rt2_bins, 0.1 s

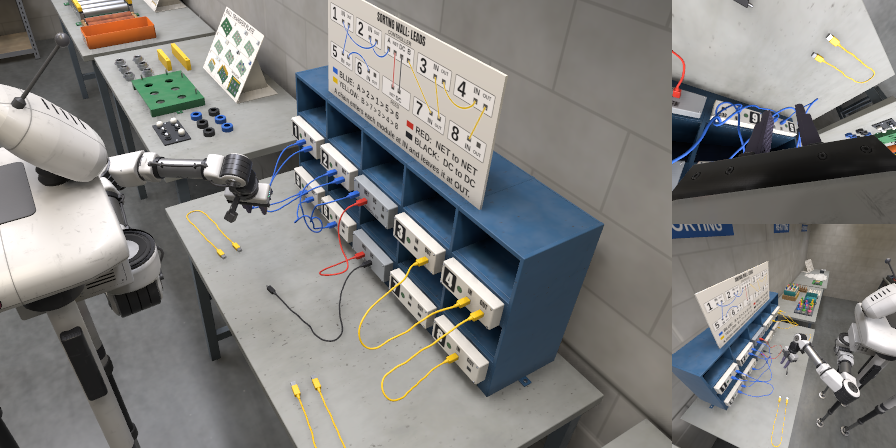R 614 215 236, 32 38 -87, -77 64 0, 32. Base. Camera 176 -976 1173, 39 68 -62, 87 -50 0

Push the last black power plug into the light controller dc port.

0 124 114 112 128 129 151 182 128 128 128
